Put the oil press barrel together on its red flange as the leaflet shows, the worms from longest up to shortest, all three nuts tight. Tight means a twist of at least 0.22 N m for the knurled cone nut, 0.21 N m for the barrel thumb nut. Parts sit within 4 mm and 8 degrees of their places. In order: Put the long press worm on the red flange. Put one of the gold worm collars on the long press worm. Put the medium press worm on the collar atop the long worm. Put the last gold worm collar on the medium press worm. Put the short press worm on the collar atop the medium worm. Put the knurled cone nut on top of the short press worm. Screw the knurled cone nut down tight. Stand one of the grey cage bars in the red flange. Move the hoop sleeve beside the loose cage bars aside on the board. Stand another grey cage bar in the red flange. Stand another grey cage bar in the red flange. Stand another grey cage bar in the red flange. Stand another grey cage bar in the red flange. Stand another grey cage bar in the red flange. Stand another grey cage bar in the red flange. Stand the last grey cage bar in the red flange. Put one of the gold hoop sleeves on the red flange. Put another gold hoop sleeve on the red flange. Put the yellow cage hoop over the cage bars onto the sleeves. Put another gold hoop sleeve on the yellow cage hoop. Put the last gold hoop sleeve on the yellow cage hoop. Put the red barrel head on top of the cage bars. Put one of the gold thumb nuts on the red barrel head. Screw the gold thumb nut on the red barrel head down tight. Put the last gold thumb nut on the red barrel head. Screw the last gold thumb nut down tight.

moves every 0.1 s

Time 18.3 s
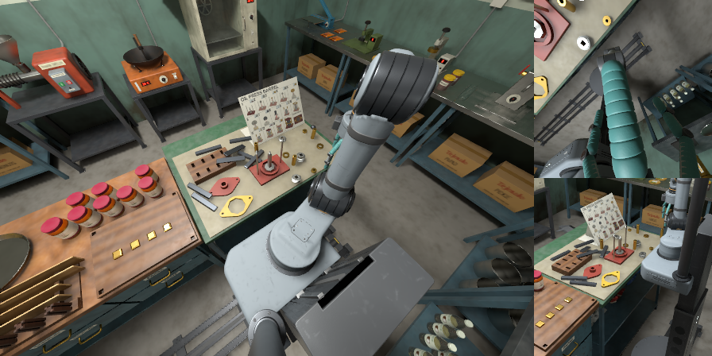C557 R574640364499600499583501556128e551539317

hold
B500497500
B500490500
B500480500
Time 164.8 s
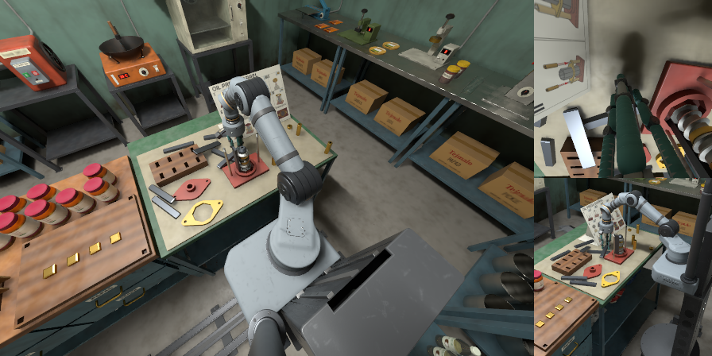C557 R462681414499600500600501491038e491576371

R499492499499499499500
R498483498
R496473494499500500500e503489492
R493466490
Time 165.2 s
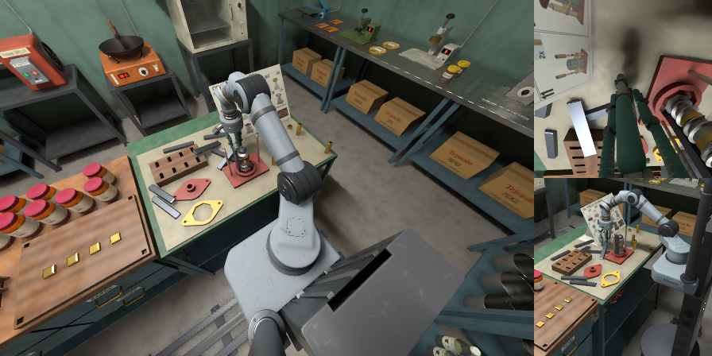C557 R461673412500600500600500491038e491573369

R490464486499500501500
R487465482498500501505
R485468479
R483472476
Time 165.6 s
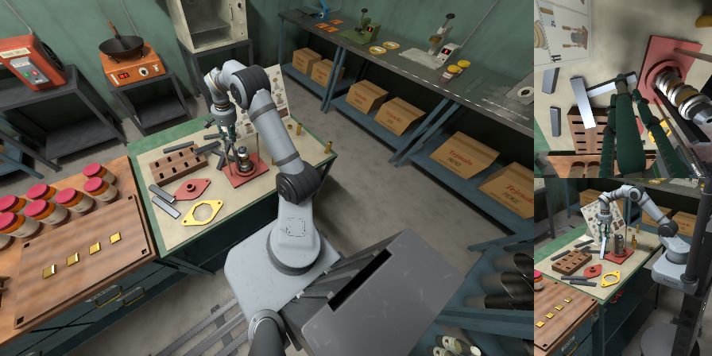C557 R456658404499600499600501491039e491565362

R481476474498500501500
R481481473
R485488478
R489493484
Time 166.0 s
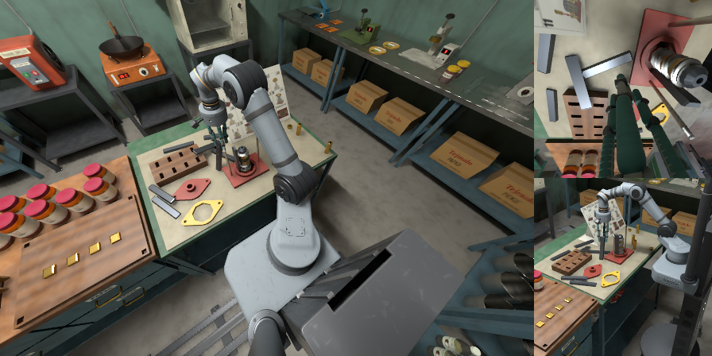C557 R449651394498600498600501491039e489559356

R494497492
R498499497
hold
R500500500
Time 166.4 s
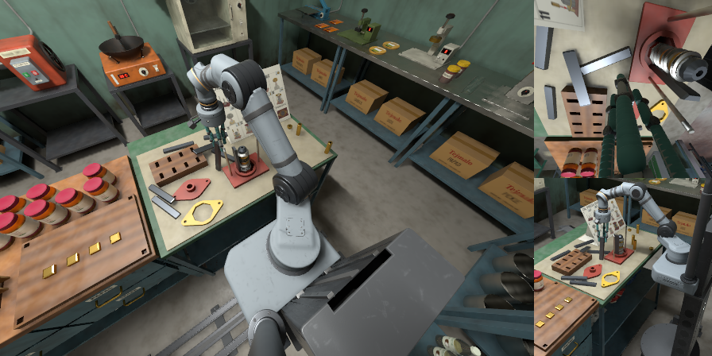C557 R447650393498600497600502491039e488558354

hold
hold
R500501500500500500514
R500501500500500500509
hold
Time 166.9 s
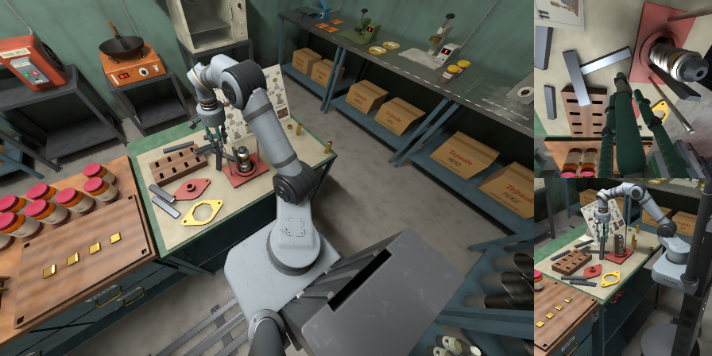C557 R447651393498600497600501491045e488559355

hold
hold
hold
R495498493
R491497486500500500497
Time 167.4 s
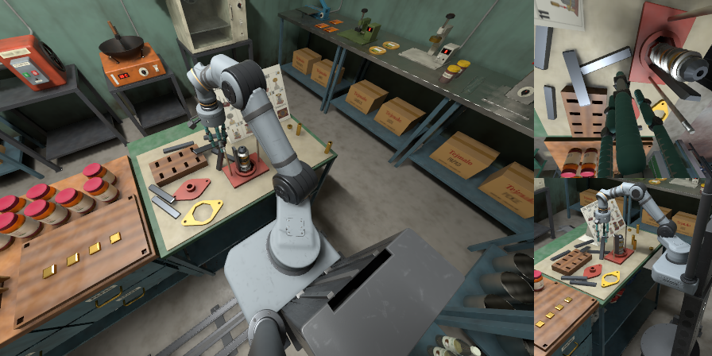C557 R447650393498600497600501491048e488558354

R487496482
R487496481
R488493483
R490489485500500500497
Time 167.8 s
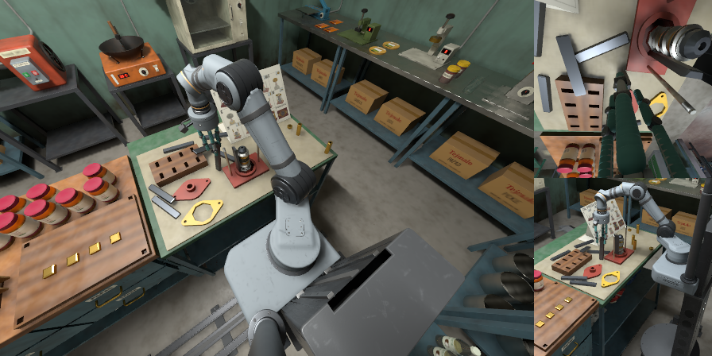C557 R442648385498600497600501491045e486556349

R492487487
R493488490
R494494492
R495498495499501500500
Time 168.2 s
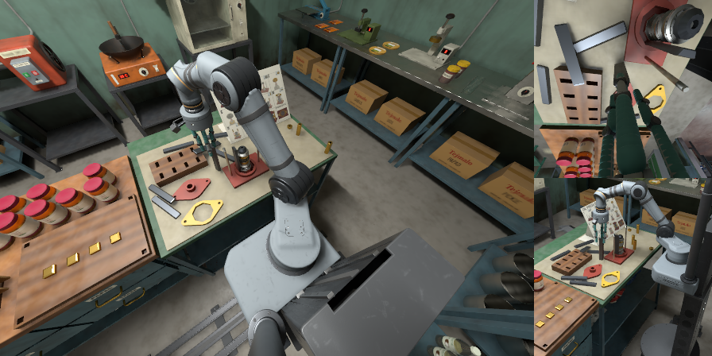C557 R439643380498600497600502491042e485554346

R497500497499505500500
R498500500500510500500
R499500502500517500500
R499500503499524500497
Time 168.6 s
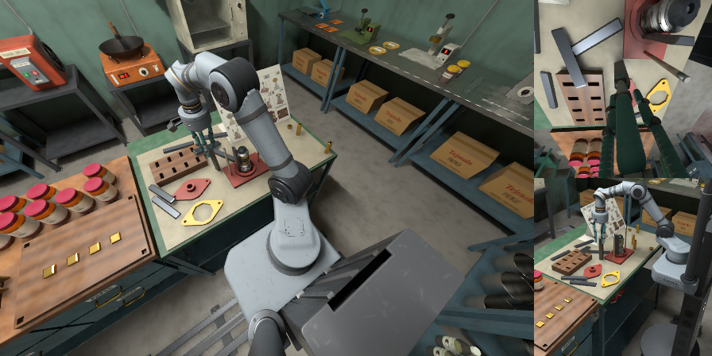C557 R438643379498600497597501476042e484554346

R499501505499529499500
R499501505499532499495
R500500505500534499500e500503503
R501500505500533499500
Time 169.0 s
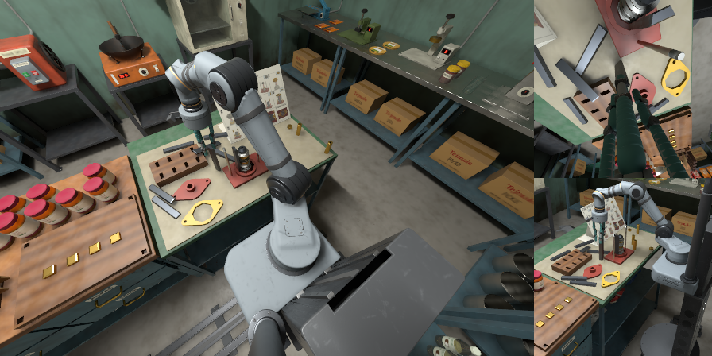C557 R437644381498600497580499439037e483555348

R503500505499530500500
R502500504499526500495
R503500503500518500500
R504500501500510500493
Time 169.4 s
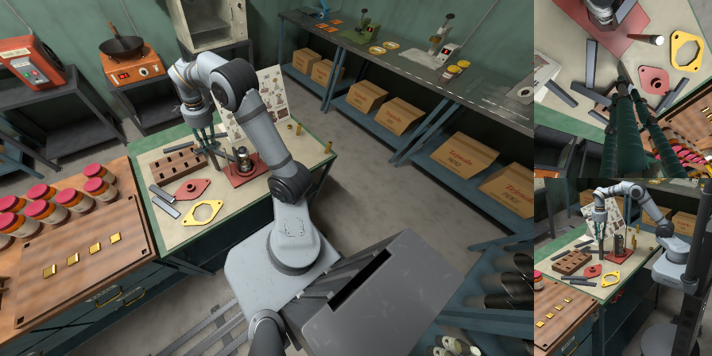C557 R438644383498600497546498411032e484555348

R506500499500505500500
R507500498500501500481
R505500499
hold
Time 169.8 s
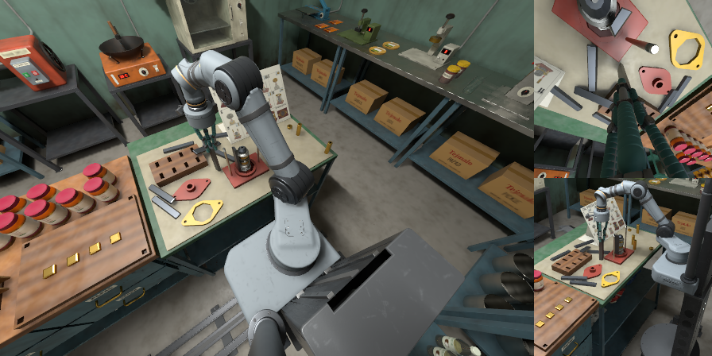C557 R441644383497600497542498409021e486554348

R500500500500500499500
hold
R500500499
hold
